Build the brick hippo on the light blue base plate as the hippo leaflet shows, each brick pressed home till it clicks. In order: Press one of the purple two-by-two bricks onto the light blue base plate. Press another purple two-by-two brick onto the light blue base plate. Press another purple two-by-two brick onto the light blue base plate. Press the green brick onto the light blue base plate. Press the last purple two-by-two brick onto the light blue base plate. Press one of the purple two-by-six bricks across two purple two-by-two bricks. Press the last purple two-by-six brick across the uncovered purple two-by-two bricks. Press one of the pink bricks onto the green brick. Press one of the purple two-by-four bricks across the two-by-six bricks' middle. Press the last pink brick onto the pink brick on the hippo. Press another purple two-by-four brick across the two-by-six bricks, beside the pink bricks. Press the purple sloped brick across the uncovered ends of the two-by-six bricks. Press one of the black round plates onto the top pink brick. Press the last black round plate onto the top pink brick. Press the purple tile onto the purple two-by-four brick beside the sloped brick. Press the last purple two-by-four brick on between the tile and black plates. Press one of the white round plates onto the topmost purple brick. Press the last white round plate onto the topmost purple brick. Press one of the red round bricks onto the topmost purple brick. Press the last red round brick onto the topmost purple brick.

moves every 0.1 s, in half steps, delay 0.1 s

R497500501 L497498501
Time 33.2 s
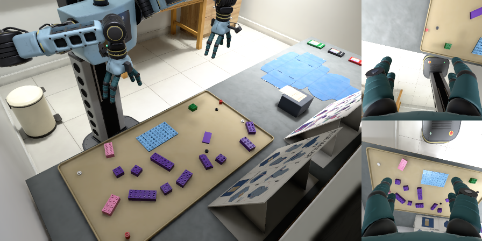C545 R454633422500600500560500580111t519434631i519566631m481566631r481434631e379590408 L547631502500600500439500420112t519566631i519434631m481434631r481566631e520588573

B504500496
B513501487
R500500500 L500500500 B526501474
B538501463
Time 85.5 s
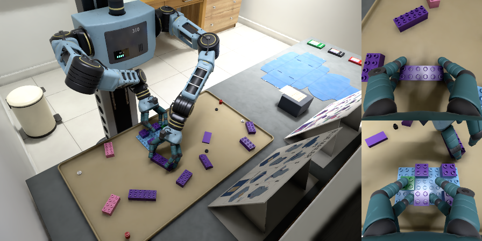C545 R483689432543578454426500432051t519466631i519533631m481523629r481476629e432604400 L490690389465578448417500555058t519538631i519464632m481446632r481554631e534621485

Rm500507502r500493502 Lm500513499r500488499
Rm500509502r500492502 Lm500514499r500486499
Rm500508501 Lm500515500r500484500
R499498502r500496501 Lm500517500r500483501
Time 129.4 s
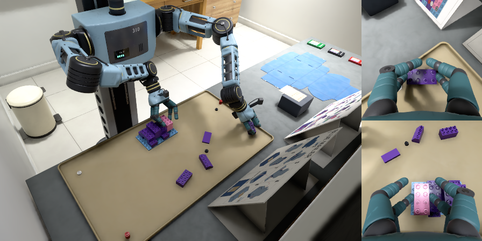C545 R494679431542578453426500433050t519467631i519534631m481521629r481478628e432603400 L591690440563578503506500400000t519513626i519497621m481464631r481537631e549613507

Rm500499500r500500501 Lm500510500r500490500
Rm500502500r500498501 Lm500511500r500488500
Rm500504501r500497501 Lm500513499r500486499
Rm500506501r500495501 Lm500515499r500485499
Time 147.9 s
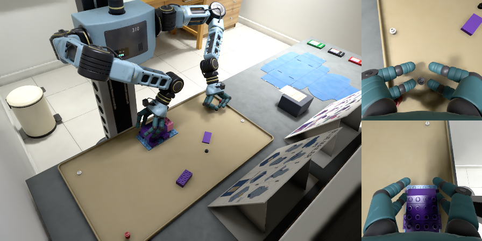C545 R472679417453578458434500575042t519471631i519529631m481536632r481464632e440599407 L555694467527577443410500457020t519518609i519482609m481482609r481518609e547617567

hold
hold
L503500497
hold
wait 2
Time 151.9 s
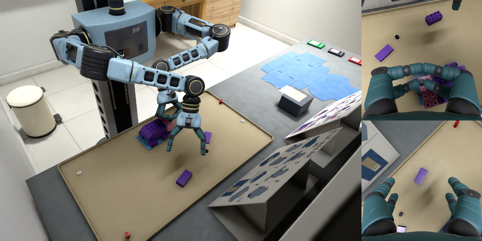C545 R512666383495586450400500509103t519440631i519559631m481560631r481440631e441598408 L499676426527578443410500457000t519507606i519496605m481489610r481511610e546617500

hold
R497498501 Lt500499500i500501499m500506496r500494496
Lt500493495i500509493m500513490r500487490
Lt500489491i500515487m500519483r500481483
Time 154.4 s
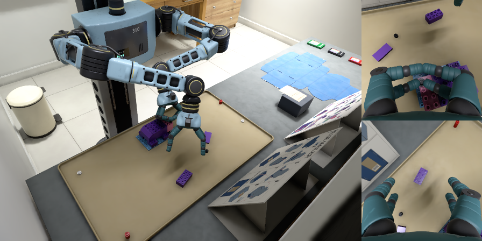C545 R512666383495586450400500510103t519440631i519559631m481560631r481440631e441598408 L499678426527578443410500457000t519506605i519496603m481489610r481511610e545618500

Lt500498499i500504498m500514489r500486489
Lt500501501i500499501m500509493r500491493
Lt500504502i500495503m500505497r500495497
Lt500505502i500494503m500503498r500497498
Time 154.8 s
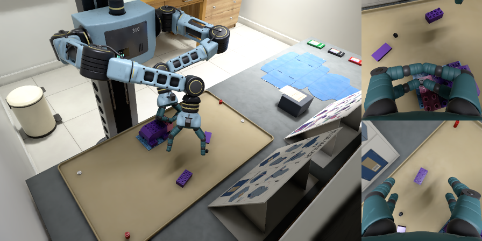C545 R512666383495586450400500510103t519440631i519559631m481560631r481440631e441598408 L499679426527578443410500457000t519508606i519495605m481489610r481511610e545619500

Lt500503502
Lt500497498i500504497m500510493r500490493
Lt500491494i500512491m500516488r500485488
Lt500493495i500510493m500513490r500487490
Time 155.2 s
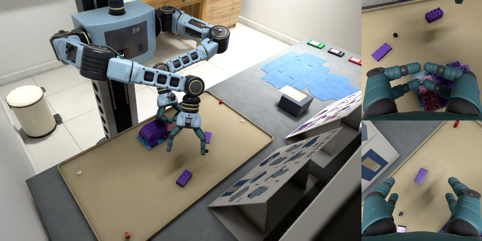C545 R512666383495586450400500510103t519440631i519559631m481560631r481440631e441598408 L499679426527578443410500457001t519509607i519493606m481489609r481510609e545619500

L497502501t500503500i500498500m500505495r500496495
Lt500512504i500486505m500495499r500505499
Lt500514504i500483505m500492500r500508500
Lt500510503i500486504m500491501r500509501
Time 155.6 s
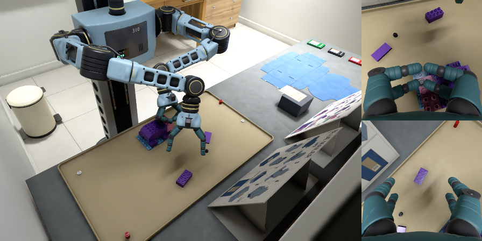C545 R512666383495586450400500510103t519440631i519559631m481560631r481440631e441598408 L499679426527578443410500457007t519513607i519490606m481488608r481511608e545619500

L499498502500500500500i500493502r500506501
Lm500498500r500505501
Lt500499500
Lr500503501
Li500501500
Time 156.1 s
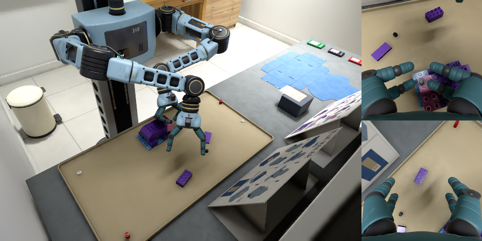C545 R512666383495586450400500510103t519440631i519559631m481560631r481440631e441598408 L499679426527578443410500457024t519520609i519480609m481481609r481519608e545619500

Lr500502502
Rt500499500i500502500m500501500r500499500 Lt500499500
Rt500497500i500504500m500503500r500497500 Li500501500
Rt500495500i500505500m500505500r500495500
Rt500495500i500505500m500505500r500495500 Lr500500501
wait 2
Lr500499501
hold
R499500502500498500500t500507500i500492500m500492500r500508500 L500494500t500507501i500493501m500494501r500506501
R506500507500496500500t500512500i500488500m500487500r500513500 L502472501m500493501r500508501
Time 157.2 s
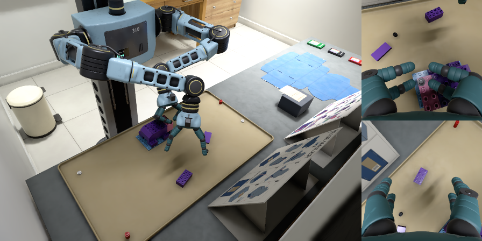C545 R512666383495586450400500510111t519434631i519566631m481566631r481434631e441598408 L499679426527578443410500457021t519518609i519481609m481481609r481520610e545619500

R513500511498490499500t500512500i500488500r500513500 L516450508500504500500m500494501r500509501
R522498520496486500500t500511500i500489500m500488500r500512500 L556446526502514501500r500503500
R528496526494480500500t500511500i500489500m500488499r500512499 L605456545506524502500
R535496531494478500500t500512496i500489497m500488494r500512494 L646476562507534503500e553462687
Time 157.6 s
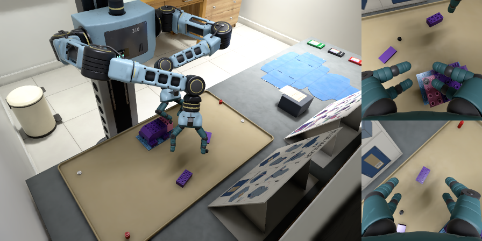C545 R514666385498586449400500504087t519448631i519552631m481552631r481449631e441598408 L504673427525578443408500461034t519525610i519475610m481475610r481526611e548616503

R537498532494476500500t500511490i500489492m500487488r500513488 L669488567509542504500
R537498532494476500500t500516484i500486486m500483483r500517483 L670494560510546502500
R536500529492476499500t500514484i500484483m500486485r500514485 L661498550510546502500
R536500529492476499500t500511488i500487486m500489489r500511489 L642504532508546501500
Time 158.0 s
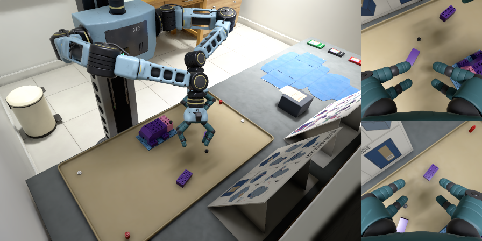C545 R521666389504584446400500491055t519466620i519538623m481534619r481466619e444598411 L530671437510582444402500482034t519525610i519475610m481475610r481526610e555611533

R536504529493476497500t500508492i500491489m500491492r500509492 L625514517508548501500
R536514529494474498500t500508496i500492494m500492496r500508496 L607522501507548498500
R534530528494474498500t500508498i500492497m500492498r500508498 L590526490507546498500
R534548528494476498500t500504499i500497498m500498499r500502499 L567526483508540497500
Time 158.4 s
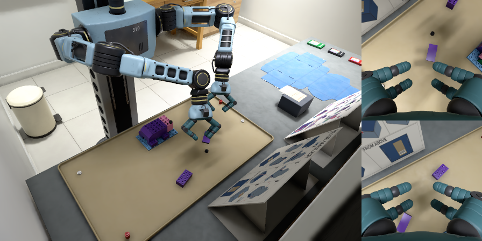C545 R527667394512582444402500478031t519477610i519525610m481523610r481477610e447599414 L550674440495585447400499508034t519525610i519475610m481475610r481526610e555611544

R533564530493476497500t500503499i500496499m500496499r500503499 L545522483507532498500
R533574530493476495500i500497498m500497498r500503498 L523512490
R532574532493476495500t500504498i500494497m500493497r500507497 L510504495501510498500
R528564528495480496500t500501500i500498499m500498499r500502499
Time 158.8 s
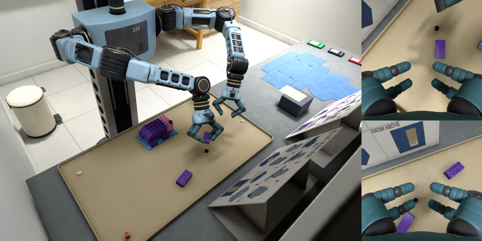C545 R534677398521579443406500465023t519481609i519520609m481519609r481481609e451604417 L557677437487587452403499524034t519525610i519475610m481475610r481526610e555612539

R520550521497484497500t500503499i500495498m500495498r500505498e513550511
R512530513t500499502i500500502m500502502r500498502
R504514506498494499500t500499501i500501502
Rm500503502r500497502
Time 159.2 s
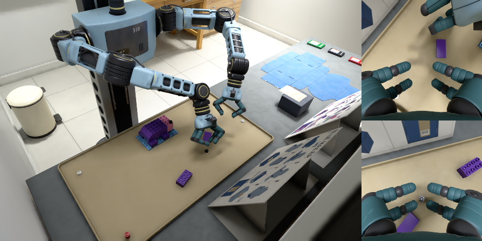C545 R537685402526578443409500458017t519483609i519517608m481516608r481484608e453611419 L557677437487586451403500525034t519525610i519475610m481475610r481526610e555613539

R497500501
hold
hold
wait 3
R499514497
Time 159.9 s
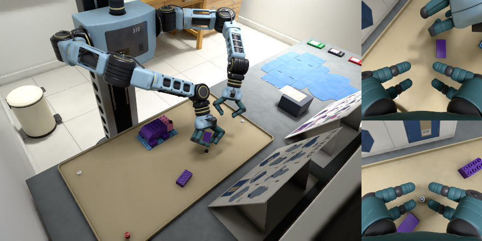C545 R538685402527578443410500457020t519482609i519519609m481518609r481482609e453612419 L557677437487586451403500525034t519525610i519475610m481475610r481526610e555613539

R500530496
R500544496
R499546497
R498538499e502540507
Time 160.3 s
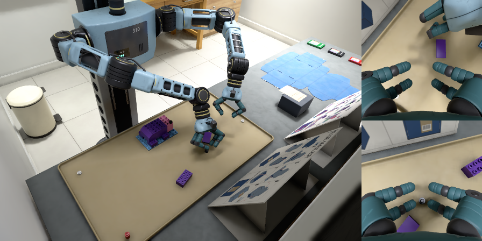C545 R538690401527578443410499457020t519482609i519519609m481518609r481482609e454615420 L557677437487586451403500525034t519525610i519475610m481475610r481526610e555613539

R497526501e500534504
R496516500501500498500e498526499
hold
hold
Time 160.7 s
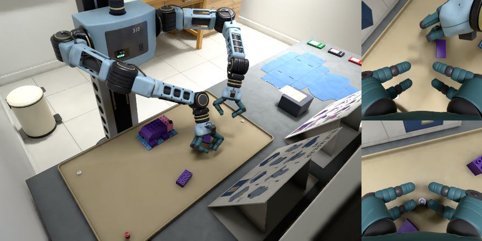C545 R538694401527578443410500457020t519482609i519519609m481518609r481482609e454620421 L557677437487586451403500525034t519525610i519475610m481475610r481526610e555613539

hold
R497498501
hold
Rt500505500i500495500m500495500r500505500
R497500501
R497502501t500505500i500495500m500495500r500505500
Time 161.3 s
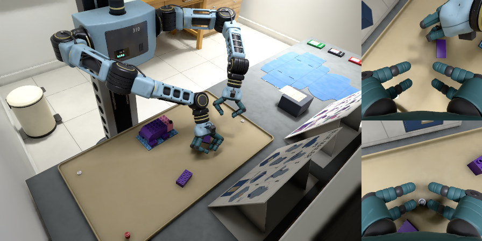C545 R538695401527578443410500457017t519484609i519517609m481517609r481483609e454620421 L557677437487586451403500525034t519525610i519475610m481475610r481526610e555613539

Rt500505500i500495500m500495500r500505500
Rt500505500i500495500m500495500r500505500
Rt500505500i500495500m500495500r500505500
Rt500505500i500495500m500495500r500505500
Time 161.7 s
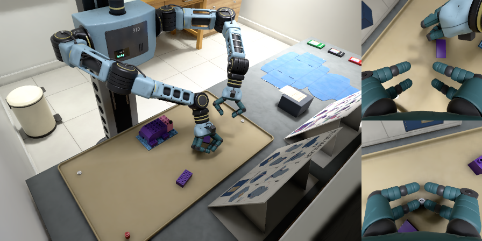C545 R538695401527578443410500457005t519490609i519511609m481511609r481489609e454620421 L557677437487586451403500525034t519525610i519475610m481475610r481526610e555613539

Rt500505500i500495500m500500499r500500499
Ri500495500m500500499r500500499
Rt500502498i500496497m500494496r500506496
Rt500502497i500495495m500492495r500508495
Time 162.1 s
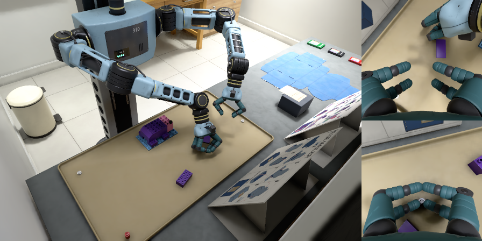C545 R538695401527578443410500457000t519494610i519507610m481511609r481489609e454620421 L557677437487586451403500525034t519525610i519475610m481475610r481526610e555613539

Rt500500498i500499497m500496498r500504498
R496488499
R496466499i500500499
R489446500
R475436503500502500500
